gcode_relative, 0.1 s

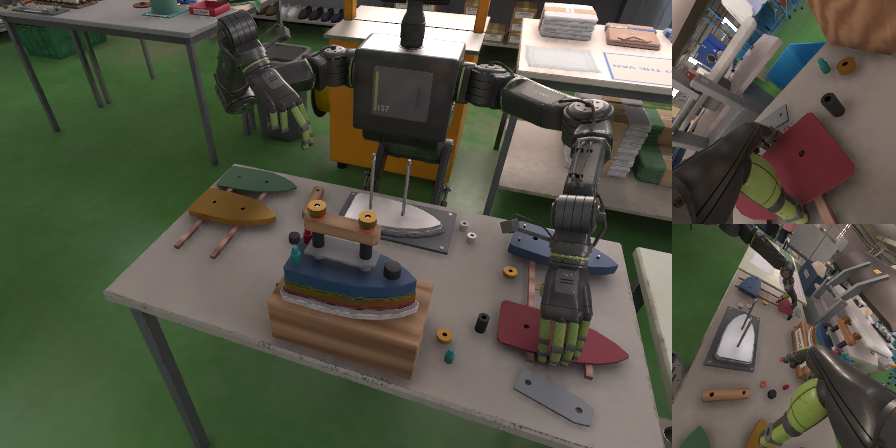R 486 -162 223, -3 2 -100, 41 91 1, 96, tips 15 -11 123, 24 105 124, 6 105 125, -10 40 66, -22 39 59. L 668 419 13, 2 14 -99, -100 3 -1, 96, tips 14 13 123, 21 -106 124, 4 -103 125, -13 -102 122, -27 -97 106. Base. Camera 1245 217 667, -72 -26 -64, -34 94 0

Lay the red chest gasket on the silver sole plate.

T2 G91 G1 X-0.2 Y0.1 Z1.3 A0.0 B0.0 C0.0 S86.7
